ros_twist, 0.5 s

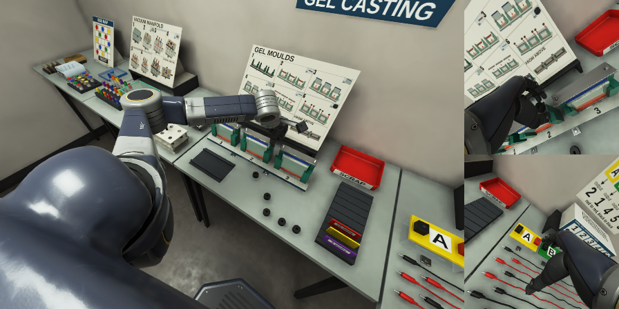R 452 -362 203, 0 0 -100, 100 0 0, 96, tips 15 -12 123, 21 106 124, 4 106 125, -13 107 122, -28 104 102. L 591 213 131, 0 1 -100, -100 -2 0, 29, tips 15 -24 124, 24 -68 125, 6 -69 125, -10 -40 66, -22 -39 60. Base. Head 37 49. Camera 96 44 620, 52 40 -75, 60 -80 0

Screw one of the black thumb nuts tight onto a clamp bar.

right_twist: {linear: {x: 0.001, y: 0.002, z: 0.000}, angular: {x: 0.00, y: 0.00, z: 0.00}}
right_gripper: {position: 0.096}
right_thumb: {thumb_x: 0.000, thumb_y: 0.000, thumb_z: 0.000}
right_index: {index_x: 0.000, index_y: 0.000, index_z: 0.000}
right_middle: {middle_x: 0.000, middle_y: 0.000, middle_z: 0.000}
right_ring: {ring_x: 0.000, ring_y: 0.000, ring_z: 0.000}
right_little: {little_x: 0.000, little_y: 0.000, little_z: 0.000}
left_twist: {linear: {x: 0.001, y: 0.014, z: -0.002}, angular: {x: 0.00, y: 0.00, z: 0.00}}
left_gripper: {position: 0.030}
left_thumb: {thumb_x: 0.000, thumb_y: 0.000, thumb_z: 0.000}
left_index: {index_x: 0.000, index_y: 0.000, index_z: 0.000}
left_middle: {middle_x: 0.000, middle_y: 0.000, middle_z: 0.000}
left_ring: {ring_x: 0.000, ring_y: 0.000, ring_z: 0.000}
left_little: {little_x: 0.000, little_y: 0.000, little_z: 0.000}
cmd_vel: {linear: {x: 0.000, y: -0.001}, angular: {z: 0.000}}
head: {pan: 0.00, tilt: 0.00}
